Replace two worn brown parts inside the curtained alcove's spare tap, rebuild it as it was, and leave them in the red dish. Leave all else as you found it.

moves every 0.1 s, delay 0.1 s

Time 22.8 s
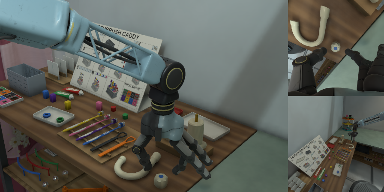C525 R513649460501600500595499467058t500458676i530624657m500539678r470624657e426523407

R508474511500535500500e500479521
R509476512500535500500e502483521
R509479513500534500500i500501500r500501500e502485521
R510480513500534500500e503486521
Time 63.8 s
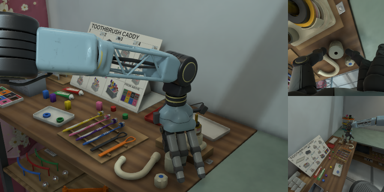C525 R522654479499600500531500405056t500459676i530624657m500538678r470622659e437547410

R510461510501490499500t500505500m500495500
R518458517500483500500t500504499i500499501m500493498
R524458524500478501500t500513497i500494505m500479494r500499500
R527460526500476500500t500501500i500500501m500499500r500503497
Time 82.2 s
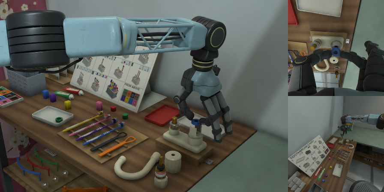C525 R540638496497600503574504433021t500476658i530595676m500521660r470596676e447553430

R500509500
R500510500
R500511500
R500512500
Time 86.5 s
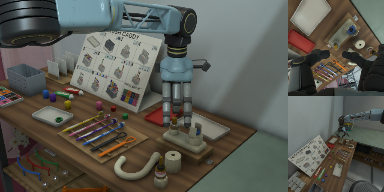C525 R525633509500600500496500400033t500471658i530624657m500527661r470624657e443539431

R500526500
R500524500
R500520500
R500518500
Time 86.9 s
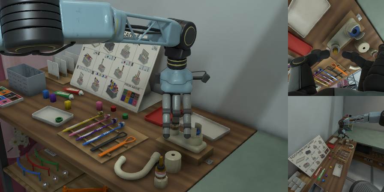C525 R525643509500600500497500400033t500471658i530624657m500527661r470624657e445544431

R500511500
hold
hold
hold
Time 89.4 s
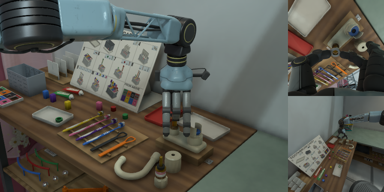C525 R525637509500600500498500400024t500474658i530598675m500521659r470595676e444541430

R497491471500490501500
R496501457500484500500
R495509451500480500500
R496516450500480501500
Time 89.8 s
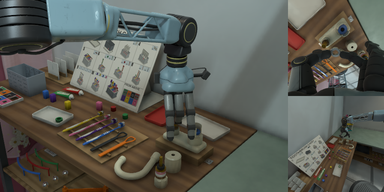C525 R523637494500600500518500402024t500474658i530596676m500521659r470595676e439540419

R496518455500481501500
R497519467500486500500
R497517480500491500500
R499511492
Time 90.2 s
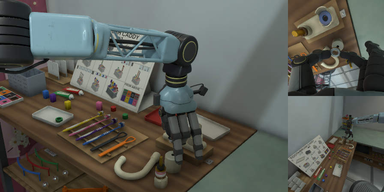C525 R522644480500600501539501408024t500474658i530596676m500521659r470595676e435544408

hold
hold
hold
R501509499
R502518498500500499500
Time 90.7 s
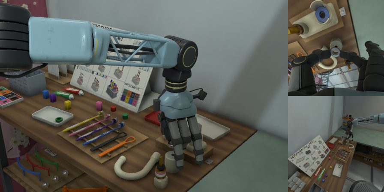C525 R522645479500600500539500408024t500474658i530596676m500521659r470595676e436545408

R501521499
R500516500
R500508500e502508499
hold
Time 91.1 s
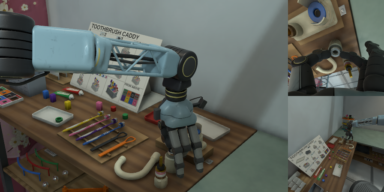C525 R522653478500600500539500408024t500474658i530596676m500521659r470595676e437549408

hold
hold
Rt500508497i500499500m500489496
Rt500503499m500496499
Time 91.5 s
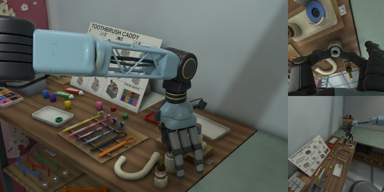C525 R522653478500600500539500408024t500474658i530595676m500521660r470595676e437550408

Rt500499500i500501500m500500499
Ri500501500m500501500
Rt500498500
Rt500498500i500503498m500503500r500504498
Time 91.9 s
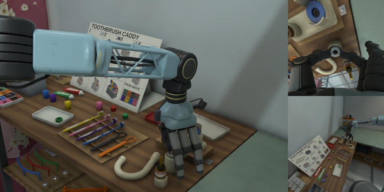C525 R522653478500600500539500408025t500473658i530596676m500521660r470595676e437550408

Rt500496500i500516491m500506500r500517491
Rt500497500i500519489r500520489
Rt500498500i500519488r500516490
Ri500514490r500513491
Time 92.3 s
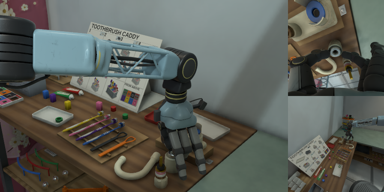C525 R522653478500600500539500408033t500470658i530615665m500527660r470613666e437550408

Ri500509493r500510492
Ri500505495r500508494
hold
Rt500501500i500502498
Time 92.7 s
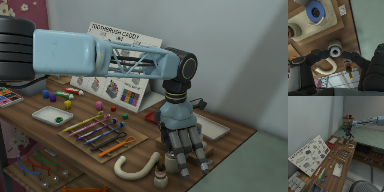C525 R522653478500600500539500408034t500469658i530621660m500527660r470624657e437550408

Ri500505496
R499498500i500505496
R499489501500501500500
R500478503500503500500
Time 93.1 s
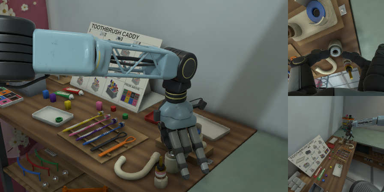C525 R522652478500600500539500408033t500470658i530624657m500527660r470624657e436549408

R501468513500507500500
R502465526500513500500
R503469539500517500500
R503474545499519500500
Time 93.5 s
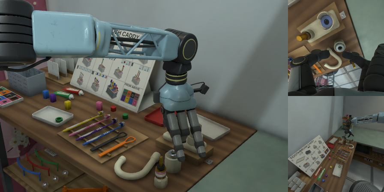C525 R523639488501600500523500403033t500470658i530623658m500527660r470624657e437541414

R503481548500519501500
R503485546500517500500
R502491538500512500500
R502495527500507500500
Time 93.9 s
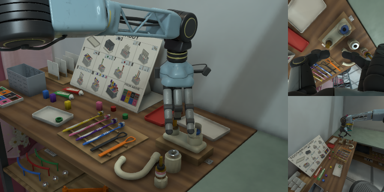C525 R524632506500600499500499400033t500470658i530623658m500527660r470624657e442538428

R501498513
hold
hold
R500500500
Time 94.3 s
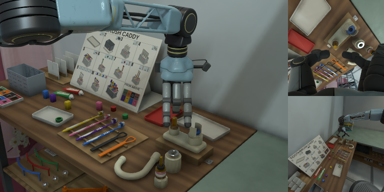C525 R525632509500600500497500400033t500470658i530623658m500527660r470624657e443538431

hold
hold
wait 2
R500501500
R500501500500501500500
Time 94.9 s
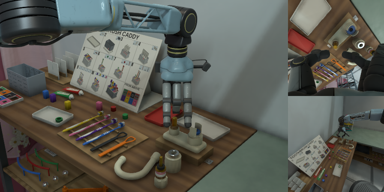C525 R525632509500600500497500400033t500470658i530623658m500527660r470624657e443538431

hold
hold
R499508500t500503500m500497500
R499517501t500502499i500501499m500497499
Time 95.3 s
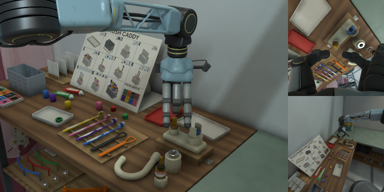C525 R525633509500600500496500400032t500471658i530623658m500527660r470624657e443538431

R500524501t500501500m500499500
R500523501m500499500
R500521500t500503499i500499500m500494498r500498502
R500519500t500501500i500502498m500499500r500500499
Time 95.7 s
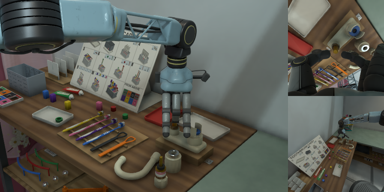C525 R525642509500600500496500400028t500472658i530622660m500524659r470624658e445543431

R500517500t500502500m500498500r500500499
R500513500i500503497m500502501r500502498
R500508500i500505496r500503497
Rr500503497
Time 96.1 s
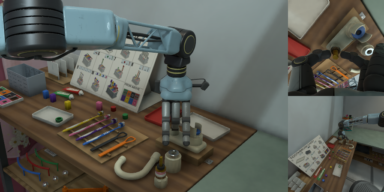C525 R525648509500600500496500400026t500474658i530620661m500523659r470621661e446546432

Rr500505496
hold
Rt500502500i500502498m500499500r500505496
Rt500505500m500496500
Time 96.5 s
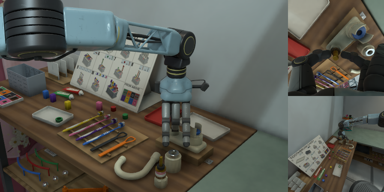C525 R525648509500600500496500400026t500474658i530623659m500524660r470623659e446546432

hold
Rt500504500m500496500
Rt500499500m500496501
Rt500498500m500499501
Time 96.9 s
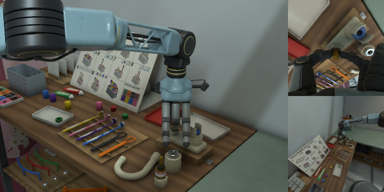C525 R525648510500600500496500400018t500478658i530622659m500520660r470625657e446546432

Rt500502498i500501499m500496498r500498501
Rt500507497i500498502m500491495r500495504
Ri500495504r500493506
Ri500494504m500490495r500492506
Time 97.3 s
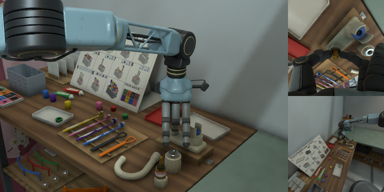C525 R525648509500600500496500400018t500477658i530619662m500519660r470620661e446546432

Rt500508496i500495504m500489494r500492506
Ri500498502m500488494r500492506
Rt500509496i500499500m500487494r500492505
R499499500i500498501m500486493r500492505
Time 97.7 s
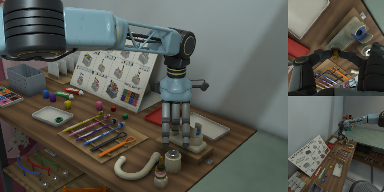C525 R525648509500600500496500400018t500477658i530612668m500519660r470610668e446546432

R500494500t500510495i500496503r500492505
R500488500i500492505m500485492r500492505
R500484500i500494504r500492504
R499483500i500498501
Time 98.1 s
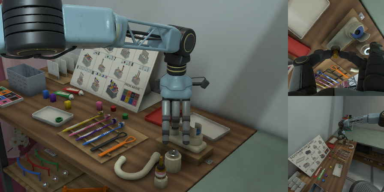C525 R525644509500600500496500400018t500477659i530605672m500519660r470600674e445544431

R500483500i500498501r500496502
R500484500r500497501
R499485502500502500500
R498487506500505500500i500498501e499495503
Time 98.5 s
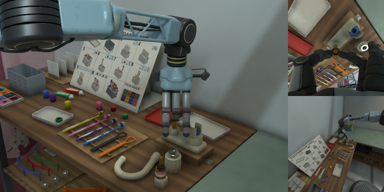C525 R525638510500600500495500400018t500477659i530603673m500519660r470595676e444540431

R495492515499512500500e501495511
R491500524497520500500e504495521
R489505530497525501500i500497501
R490508529497526501500
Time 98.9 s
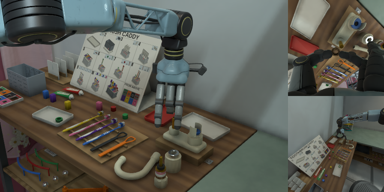C525 R522637518499600497471497404018t500477659i530601674m500519660r470595676e445538438

R491508525497527501500
R491508524497527501500i500496502m500486493
R492508523498527502500
R493508522498527502500
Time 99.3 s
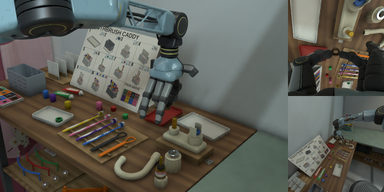C525 R518640528495600494437493423018t500477659i530597676m500519660r470595676e448538449

R493508521498527502500
R493507521498527502500
R493508521498527503500
R493509521499527503500
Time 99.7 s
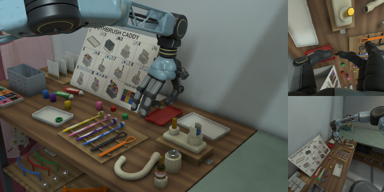C525 R515643537489599494412488453018t500477659i530596676m500519660r470595676e449540458

R491511523499527503500
R491511524499527503500
R491511527500526503500
R491511526500525502500
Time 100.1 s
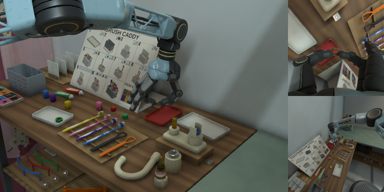C525 R512648547483599498402483490018t500477659i530596676m500519660r470595676e450543466

R492510522500520502500
R493508517500514502500
R496504509501507501500
R499501502
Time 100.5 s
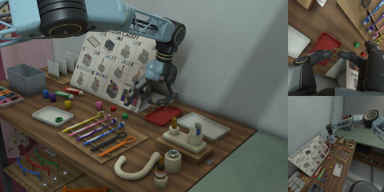C525 R509651555481598502403481512018t500477659i530596676m500519660r470595676e451545470

hold
R500500500500500500500
hold
hold
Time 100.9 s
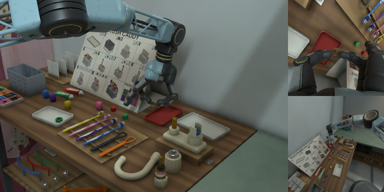C525 R509651555481598502403481512018t500477659i530596676m500519660r470595676e451545470

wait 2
R500510499
R500520498
R500526498
R501523498
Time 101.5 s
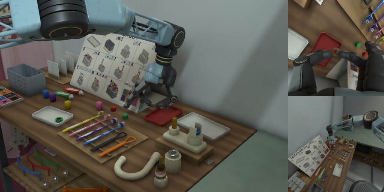C525 R509657554481598502403481512018t500477659i530596676m500519660r470595676e452549470

R500518499
R500513500
R500507501
hold
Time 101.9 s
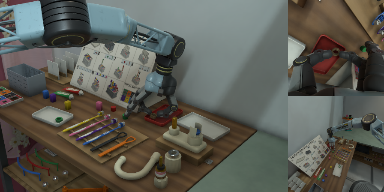C525 R509663554481598502403481512018t500477659i530596676m500519660r470595676e453552471

R500500500
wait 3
Rt500506497m500493497
Rt500501500m500499500
Rt500499500m500501500
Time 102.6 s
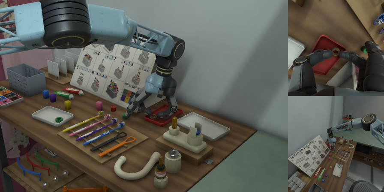C525 R509664554481598502403481512018t500478659i530596676m500519660r470595676e452552471

hold
Rt500498500m500502500
Rt500496500i500512494m500504500r500512494
Ri500517490m500504500r500517491
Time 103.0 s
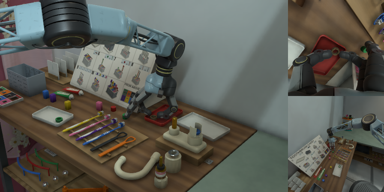C525 R509664554481598502403481512020t500476659i530596676m500520660r470595676e452552471

Ri500520487r500517490
Ri500517488r500516489
Ri500512491r500513490
Ri500507494r500510492
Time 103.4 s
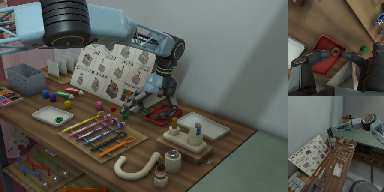C525 R509664554481598502403481512027t500474658i530619662m500524661r470617663e452552471

hold
hold
R498488500500499500500t500502499m500498499
R494476500500498499500t500505498i500502498m500494497r500498502
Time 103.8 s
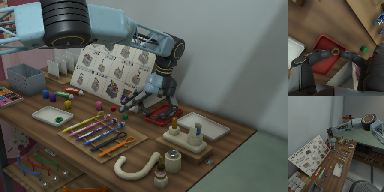C525 R509664554481598502403481512027t500473658i530621660m500524660r470624658e452551470

R478471498500496498500t500501499i500504496m500499499r500501499
R459476497500494498500t500504498i500502498m500495498r500498502
R447483497500492498500t500500501i500505496m500502502r500501499
R443489497500491497500t500500501i500503497r500501499
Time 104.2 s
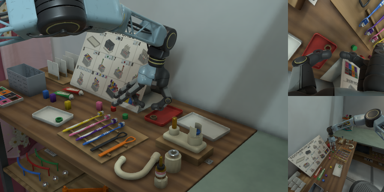C525 R498653553484599501401484505019t500476657i530620661m500519658r470623658e449537463

R442494496500490497500i500505496
R442497496500489497500i500505496m500501500e489473487
R442498497500489497500
R441499497500489497500i500503497
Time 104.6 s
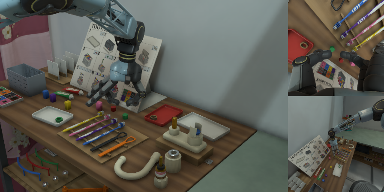C525 R474651552490599499401490491022t500476658i530623658m500522660r470624657e443524458

R441500496500488497500i500501499
R441501496501488497500
R442502497501489498500
R442502497501490498500e490482504
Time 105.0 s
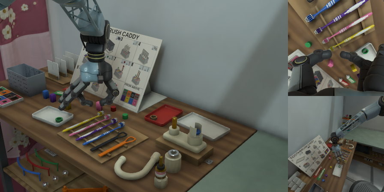C525 R450651551496600499403495475022t500476658i530625657m500522660r470624657e438513459

R443503497501491498500e491484507
R446503496501492498500e491485510
R456503497501494499500
R468502498500496500500
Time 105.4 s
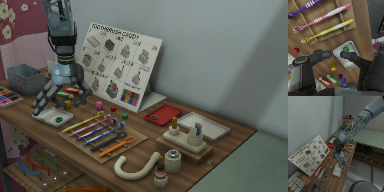C525 R428652550500600500407500463022t500476658i530625657m500522660r470624657e434507463

R484501499500498500500
R495500499
hold
hold
